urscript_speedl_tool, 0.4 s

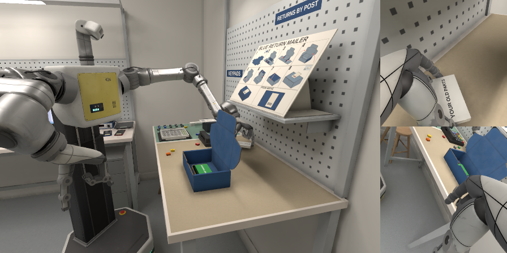R -258 285 423, 0 100 0, 60 0 80, 67, tips 9 -6 134, 16 107 135, 7 47 80, -11 43 72. L 286 390 1010, -17 90 -40, -94 -2 35, 58, tips 10 0 134, 16 -100 135, 7 -48 68, -11 -46 61. Base. Camera 425, -1 28 96, 100 2 0

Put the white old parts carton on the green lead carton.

speedl(in_tool([0.000, 0.001, -0.001, 0.00, 0.00, 0.00]), a=5) # right
rq_move(91) # right
set_thumb([0.000, 0.000, 0.000]) # right
set_index([0.000, 0.000, 0.000]) # right
set_middle([0.000, 0.000, 0.000]) # right
set_ring([0.000, 0.000, 0.000]) # right
speedl(in_tool([0.111, 0.164, 0.006, 0.05, 0.01, -0.10]), a=5) # left
rq_move(149) # left
set_thumb([0.000, 0.000, 0.000]) # left
set_index([0.000, 0.000, 0.000]) # left
set_middle([0.000, 0.000, 0.000]) # left
set_ring([0.000, 0.000, 0.000]) # left
set_base([0.000, 0.000, 0.000])
